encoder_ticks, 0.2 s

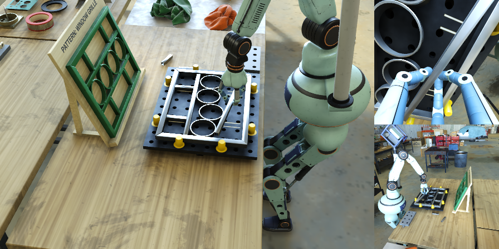R joints -33 17 131 -10 26 -126, 285 200 80, 0 0 -100, -98 19 0, 10, tips 0 -18 147, 6 9 143, -6 8 143. Torso joints 271. Base. Camera 270 1486 1098, 11 -74 -67, -99 -14 -1
1669,2237,3533,1930,2347,609,10,0,-18,147,6,9,143,-6,8,143,271,0,0,2048

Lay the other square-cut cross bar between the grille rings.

1665,2233,3541,1907,2334,631,0,0,-4,140,0,0,138,-1,0,139,271,0,0,2048
